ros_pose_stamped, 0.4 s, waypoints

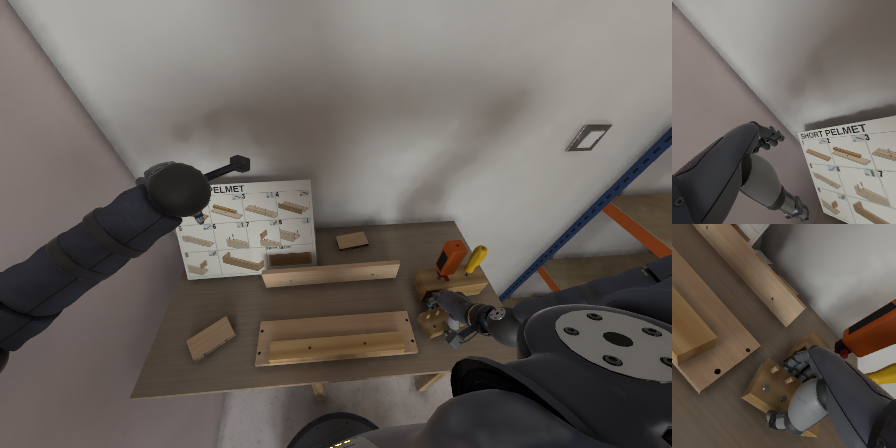R 259 -407 881, 0 -1 -100, 100 -8 0, 55, tips 15 12 124, 21 82 126, 4 82 125, -13 82 121, -27 79 109. L 621 99 1212, 40 14 -91, -85 -31 -42, 96, tips 15 9 124, 21 -102 125, 4 -102 125, -12 -102 122, -27 -99 105. Base. Camera 124 -33 1553, 63 -28 -72, -41 -91 0
right_pose: {position: {x: 0.2590, y: -0.4067, z: 0.8810}, orientation: {x: 0.734, y: 0.679, z: -0.002, w: 0.002}}
right_gripper: {position: 0.0553}
right_thumb: {thumb_x: 0.0151, thumb_y: 0.0119, thumb_z: 0.1243}
right_index: {index_x: 0.0211, index_y: 0.0820, index_z: 0.1255}
right_middle: {middle_x: 0.0038, middle_y: 0.0824, middle_z: 0.1251}
right_ring: {ring_x: -0.0129, ring_y: 0.0825, ring_z: 0.1214}
right_little: {little_x: -0.0272, little_y: 0.0790, little_z: 0.1091}
left_pose: {position: {x: 0.6210, y: 0.0990, z: 1.2122}, orientation: {x: -0.801, y: 0.559, z: -0.124, w: 0.176}}
left_gripper: {position: 0.0960}
left_thumb: {thumb_x: 0.0151, thumb_y: 0.0091, thumb_z: 0.1238}
left_index: {index_x: 0.0210, index_y: -0.1020, index_z: 0.1251}
left_middle: {middle_x: 0.0036, middle_y: -0.1025, middle_z: 0.1254}
left_ring: {ring_x: -0.0124, ring_y: -0.1025, ring_z: 0.1218}
left_little: {little_x: -0.0270, little_y: -0.0990, little_z: 0.1051}
base: {forward: 0.0000, left: 0.0000, turn_left: 0.000}

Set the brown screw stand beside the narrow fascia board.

right_pose: {position: {x: 0.2589, y: -0.4070, z: 0.9055}, orientation: {x: 0.734, y: 0.679, z: -0.002, w: 0.001}}
right_gripper: {position: 0.0408}
right_thumb: {thumb_x: 0.0151, thumb_y: 0.0269, thumb_z: 0.1223}
right_index: {index_x: 0.0210, index_y: 0.0732, index_z: 0.1247}
right_middle: {middle_x: 0.0039, middle_y: 0.0780, middle_z: 0.1243}
right_ring: {ring_x: -0.0128, ring_y: 0.0809, ring_z: 0.1213}
right_little: {little_x: -0.0282, little_y: 0.0790, little_z: 0.1091}
left_pose: {position: {x: 0.6210, y: 0.0991, z: 1.2122}, orientation: {x: -0.801, y: 0.559, z: -0.124, w: 0.176}}
left_thumb: {thumb_x: 0.0153, thumb_y: 0.0098, thumb_z: 0.1238}
left_middle: {middle_x: 0.0036, middle_y: -0.1029, middle_z: 0.1254}
left_ring: {ring_x: -0.0124, ring_y: -0.1025, ring_z: 0.1214}
left_little: {little_x: -0.0277, little_y: -0.1012, little_z: 0.1040}
base: {forward: -0.0001, left: 0.0000, turn_left: 0.000}
